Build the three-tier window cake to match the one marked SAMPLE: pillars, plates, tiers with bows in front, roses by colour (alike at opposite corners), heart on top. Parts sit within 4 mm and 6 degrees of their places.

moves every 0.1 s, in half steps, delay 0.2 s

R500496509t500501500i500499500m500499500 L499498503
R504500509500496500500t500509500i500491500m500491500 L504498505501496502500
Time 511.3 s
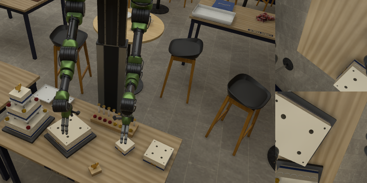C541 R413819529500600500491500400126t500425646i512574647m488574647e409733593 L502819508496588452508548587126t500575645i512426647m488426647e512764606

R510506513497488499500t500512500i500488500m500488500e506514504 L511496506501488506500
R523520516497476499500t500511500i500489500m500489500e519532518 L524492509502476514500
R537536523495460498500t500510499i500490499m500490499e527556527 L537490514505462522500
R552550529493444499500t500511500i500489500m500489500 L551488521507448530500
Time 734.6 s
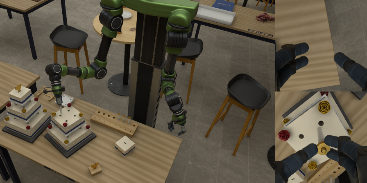C541 R393807559501600501468499595010t500487644i512513646m488514646e448784626 L582814520500600500574500433038t500528645i512473646m488473647e572788613

hold
hold
R501500497509500500500
R501502493518500501500
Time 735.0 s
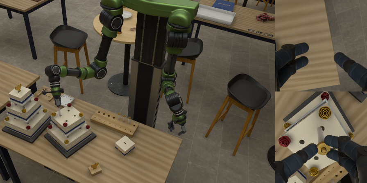C541 R392809558500600500469500595010t500487644i512513646m488514646e449785626 L582814520500600500574500433038t500528645i512473646m488473647e572788613

R501506493518500501500
R503514497
R502516499506500499500t500516493
R501516502
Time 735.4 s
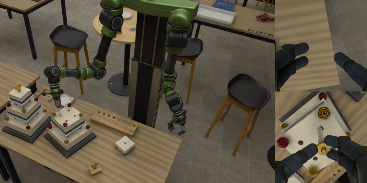C541 R392810557499600507469493595010t500487644i512513646m488514646e447784623 L582814520500600500574500433038t500528645i512473646m488473647e572788613

R502512504
hold
hold
hold
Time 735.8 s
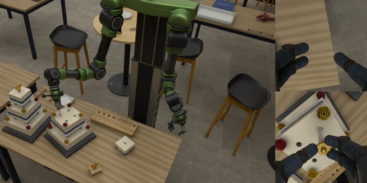C541 R392812557500600509469491595010t500487644i512513646m488514646e447784623 L582814520500600500574500433038t500528645i512473646m488473647e572788613

hold
R501506502
R501514502
R501530502
R501540502
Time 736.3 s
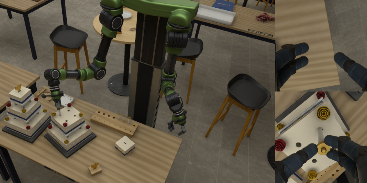C541 R392813558500600509469491595010t500487644i512513646m488514646e448784623 L582814520500600500574500433038t500528645i512473646m488473647e572788613

R503544501
R503542501
R503534501
R501524502
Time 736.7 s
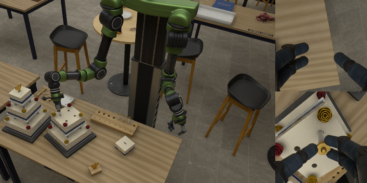C541 R392819557500600509469491595010t500487644i512513646m488514646e449784624 L582814520500600500574500433038t500528645i512473646m488473647e572788613

R501514502m500481491
hold
hold
hold
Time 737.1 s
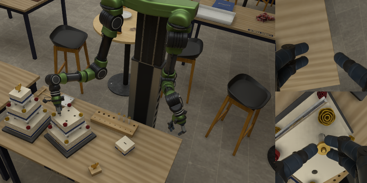C541 R392823557500600509469491595010t500487644i512513646m488514646e449785625 L582814520500600500574500433038t500528645i512473646m488473647e572788613

hold
Rt500508497i500493498m500490496
R501496502t500501500i500499500m500499500
Rt500499500i500501500m500501500
Rt500498500i500503500m500503500
Rt500497500i500504500m500503500
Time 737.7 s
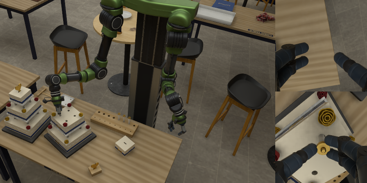C541 R392823557500600509469491595012t500485644i512514646m488515646e449785625 L582814520500600500574500433038t500528645i512473646m488473647e572788613

Rt500494500i500507500m500506500
Rt500493501i500507500m500506500
Ri500505500m500504500
hold
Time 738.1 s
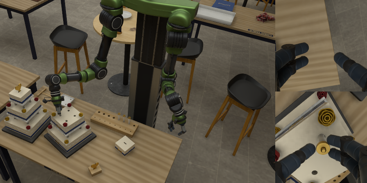C541 R392823557500600509469491595022t500481644i512519646m488520646e449785625 L582814520500600500574500433038t500528645i512473646m488473647e572788613

R501496502
R501486502
R503472503t500499500
R514462507500498500500
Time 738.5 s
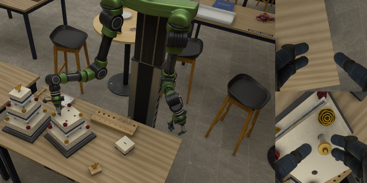C541 R392823558500600509469491595029t500477645i512523646m488522646e449785625 L582814520500600500574500433038t500528645i512473646m488473647e572788613

R531462515500494500500
R560472526497488499500
R589486537497482499500
R614502545497478497500
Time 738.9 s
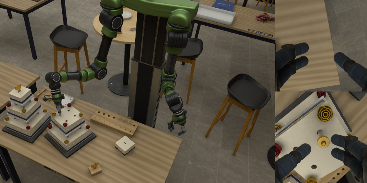C541 R394818559499600509467491594030t500476645i512523646m488522646e451785626 L582814520500600500574500433038t500528645i512473646m488473647e572788613

R631512549497474497500
R638518548498472496500
R642524548498472496500
R641528546498472496500
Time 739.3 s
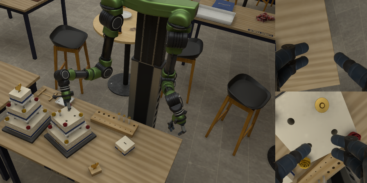C541 R411818565499600507456493590030t500476645i512523646m488522646e464788637 L582814520500600500574500433038t500528645i512473646m488473647e572788613

R642534544497472497500
R641536542497472497500
R641540542497472497500
R641542540498470496500
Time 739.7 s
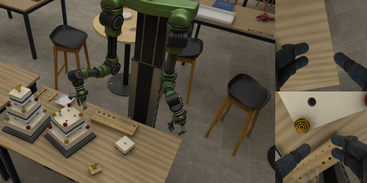C541 R434823572499600506443495582030t500476645i512523646m488522646e476789651 L582814520500600500574500433038t500528645i512473646m488473647e572788613

R639544541498470496500
R638546539497472497500
R638548539497472497500
R638548539497472497500
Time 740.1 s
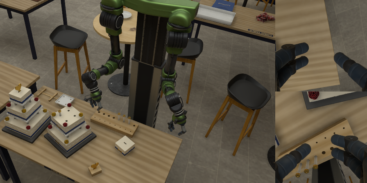C541 R456829577499600505430496572030t500476645i512523646m488522646e480786666 L582814520500600500574500433038t500528645i512473646m488473647e572788613

R638550539497472497500
R637552537497472497500
R637554537497472497500
R636558535497472497500
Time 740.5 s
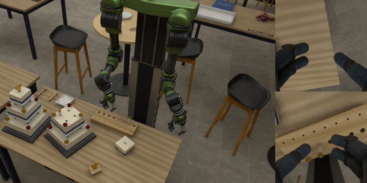C541 R478837583499600503420497560030t500476645i512523646m488523646e473782678 L582814520500600500574500433038t500528645i512473646m488473647e572788612

R634560534497474497500
R621562531497476497500
R604560528497480497500
R573554520498486496500
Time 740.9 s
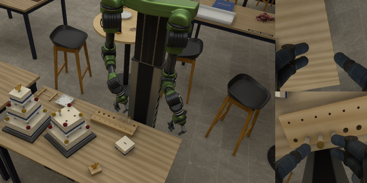C541 R499846588499600502412498547030t500476645i512523646m488523646e459782678 L582814520500600500574500433038t500528645i512473646m488473647e572788613

R544546511498492496500
R520532504
R507518501499498498500
R503506501
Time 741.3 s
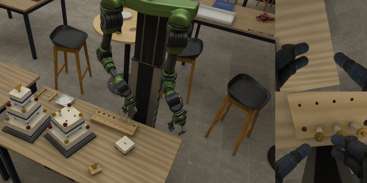C541 R510854591499600500409499540030t500476645i512523646m488523646e455783673 L582814520500600500574500433038t500528645i512473646m488473647e572788613

hold
hold
R500510500
R500520500
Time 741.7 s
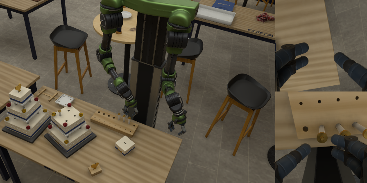C541 R511856591500600500408500540030t500476645i512523646m488523646e455783673 L582814520500600500574500433038t500528645i512473646m488473647e572788613

R500534500500502500500
R500542500
R500542500
R500534500
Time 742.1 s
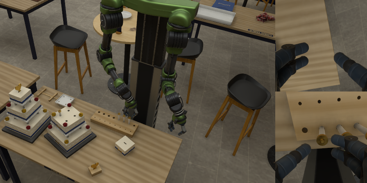C541 R511860591500600500409500540030t500476645i512523646m488523646e456783672 L582814520500600500574500433038t500528645i512473646m488473647e572788613

R501522502
hold
hold
hold
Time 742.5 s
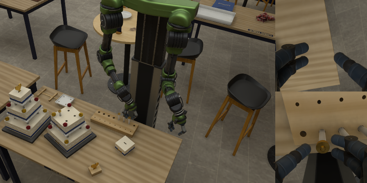C541 R511865591500600501409500541030t500476645i512523646m488523646e456784671 L582814520500600500574500433038t500528645i512473646m488473647e572788613

hold
Rt500508500i500493500m500492500
Rt500503500i500499500m500498500
Rt500513496i500491498m500490497
Rt500505500i500496500m500495500
Rt500503501
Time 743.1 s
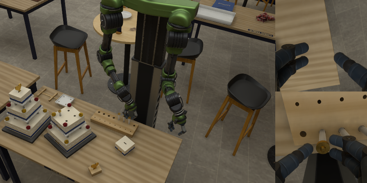C541 R511865591500600500409500541022t500480645i512520646m488519646e456784671 L582814520500600500574500433038t500528645i512473646m488473647e572788613

Rt500502500i500498500m500499500
Rt500514493i500489496m500490496
Rt500524486i500481491m500482491
R500494500t500522488i500482492m500483492
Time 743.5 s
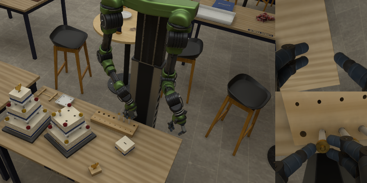C541 R511865591500600500409500541013t500485645i512517646m488515646e456784671 L582814520500600500574500433038t500528645i512473646m488473647e572788613

R500482500t500521489i500479491m500483493
R500468500t500522488i500478490m500482492
R501456502t500523488i500477490
R492444497
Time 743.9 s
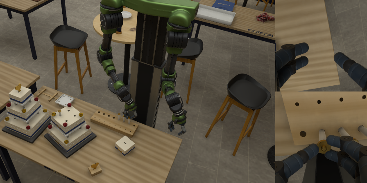C541 R511863591500600500409500541009t500488643i512516646m488512645e456784672 L582814520500600500574500433038t500528645i512473646m488473647e572788613

R479430483497504499500
R457422467497508497500
R433416453497512497500
R415418446497514499500t500522489m500483493
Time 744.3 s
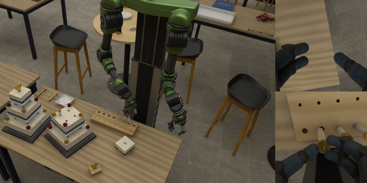C541 R509854590500600500409500541008t500488643i512516646m488512645e457783674 L582814520500600500574500433038t500528645i512473646m488473647e572788613

R402420443497516499500
R394422440498518501500
R390426440498518501500
R388428441501518502500t500520490i500478491m500484493
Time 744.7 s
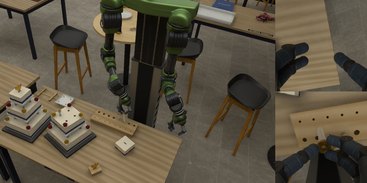C541 R496842581502600498412503548008t500488643i512516646m488512645e467783676 L582814520500600500574500433038t500528645i512473646m488473647e572788613

R384430442501518502500
R382432443501518502500
R382434443498518501500t500519491i500479491m500485494
R381434444498518501500
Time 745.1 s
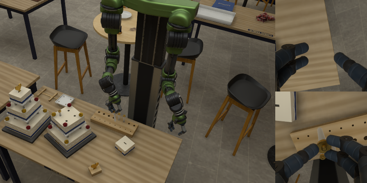C541 R478830572502600498418503557008t500488643i512516646m488512645e474786666 L582814520500600500574500433038t500528645i512473646m488473647e572788613

R381434444498520501500t500518491m500486493
R380436447498520501500i500480491
R378438447498520501500t500518492m500486494
R377440450498518501500
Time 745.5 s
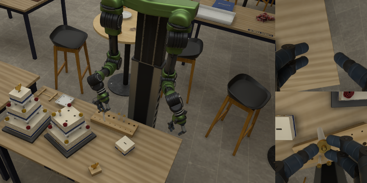C541 R460820563502600496424504565009t500488643i512516646m488512645e474789652 L582814520500600500574500433038t500528645i512473646m488473647e572788613

R375442451500518500500
R373446456500520500500
R370450460500520500500
R368460465503520501500
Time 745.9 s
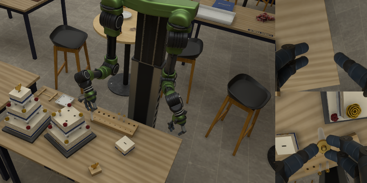C541 R440811554502600495431505572009t500488643i512516646m488512645e466789636 L582814520500600500574500433038t500528645i512473646m488473647e572788613

R364472471503520503500t500517492i500481492m500487495
R369486477506518504500
R382500485506516504500
R409510493506512504500
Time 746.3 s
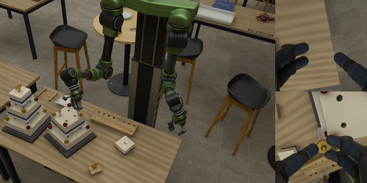C541 R419805548502600496439504579009t500488643i512516646m488512645e455786625 L582814520500600500574500433038t500528645i512473646m488473647e572788613

R444520497m500488494
R472522501503504503500t500516492
hold
hold
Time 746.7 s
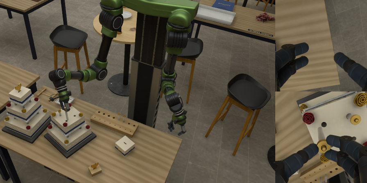C541 R405807547501600500445501583009t500488643i512516646m488512645e449784621 L582814520500600500574500433038t500528645i512473646m488473647e572788613

hold
hold
R506502499504500509500
R512504497507500515500
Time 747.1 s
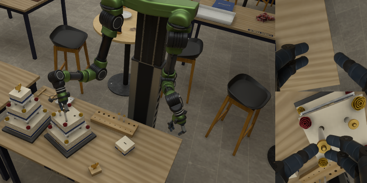C541 R404809547500600500445500583009t500488643i512516646m488512645e449784621 L582814520500600500574500433038t500528645i512473646m488473647e572788613

R512506497507500515500
R508508499
R505510502
R503514503
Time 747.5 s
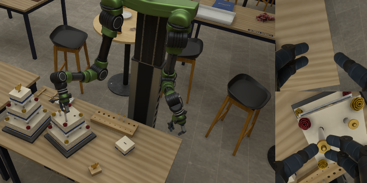C541 R405810546494600504445493583009t500488643i512516646m488512645e451784621 L582814520500600500574500433038t500528645i512473646m488473647e572788613

R501514502
R501512502
hold
Rt500517492i500480491m500487495
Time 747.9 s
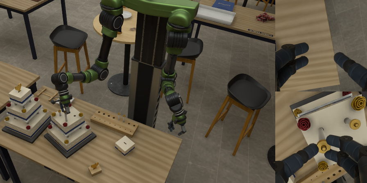C541 R406812546493600504445493583009t500488643i512516646m488512645e452784621 L582814520500600500574500433038t500528645i512473646m488473647e572788613

hold
hold
R501508502
R501516502
R501532502
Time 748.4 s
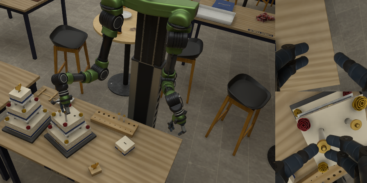C541 R406813546493600504445493583009t500488643i512516646m488512645e452784622 L582814520500600500574500433038t500528645i512473646m488473647e572788613

R501540502
R501544502
R501542502
R501534502
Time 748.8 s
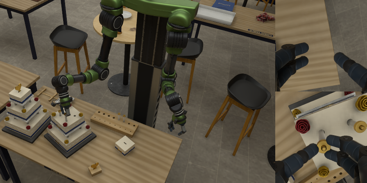C541 R406818546493600504445493583009t500488643i512516646m488512645e453785623 L582814520500600500574500433038t500528645i512473646m488473647e572788613

R501524502
R501514502t500516493m500488495
hold
hold
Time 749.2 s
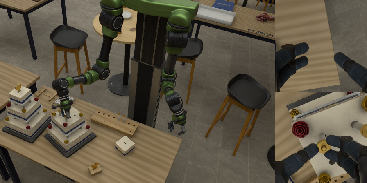C541 R405823546493600504445493583009t500488643i512516646m488512645e454785624 L582814520500600500574500433038t500528645i512473646m488473647e572788613

hold
Rt500508497i500490497m500494498
R501498502t500501500i500499500m500499500
Rt500499500i500501500m500501500
Rt500498500i500503500m500503500
Rt500497500i500503500m500504500
Rt500493500i500505500m500508500
Rt500492501i500505500m500508501
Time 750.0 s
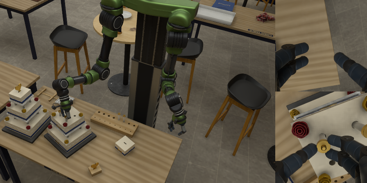C541 R406823546493600504445493583014t500485644i512519646m488514646e454785624 L582814520500600500574500433038t500528645i512473646m488473647e572788613

Ri500502500
hold
Rt500498501
R503496501
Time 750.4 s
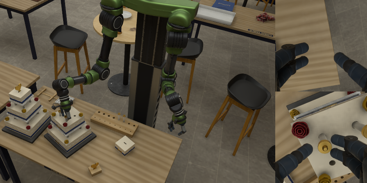C541 R406823546493600504445493583028t500477645i512523646m488522647e454785624 L582814520500600500574500433038t500528645i512473646m488473647e572788613

R503486501
R503472503
R512464508500498500500
R529462516500496500500
R560474530502492499500
